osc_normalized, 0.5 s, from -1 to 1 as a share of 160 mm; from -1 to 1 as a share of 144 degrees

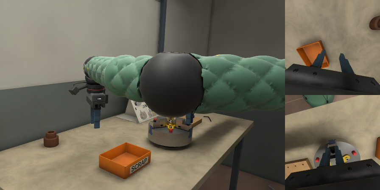R 623 93 126, 0 0 -100, -1 100 0, 16. L 850 450 151, 0 0 -100, 87 -50 0, 46. Base. Camera 208 1048 451, 57 -80 -21, -81 -59 5

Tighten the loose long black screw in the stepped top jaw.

[0.031, -0.026, 0.000, -0.002, 0.000, 0.404, 0.72, 0.000, 0.000, 0.000, 0.000, 0.000, 0.000, 0.17, 0.000, 0.000, 0.000]
